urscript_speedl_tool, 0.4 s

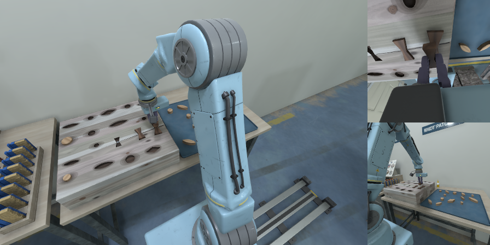R -134 472 490, 0 100 1, 86 0 52, 13. Base. Camera 629, 0 71 71, 100 0 0

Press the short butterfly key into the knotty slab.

speedl(in_tool([0.015, -0.230, 0.009, 0.00, 0.01, 0.20]), a=5)
rq_move(255)
set_base([0.000, 0.000, 0.000])
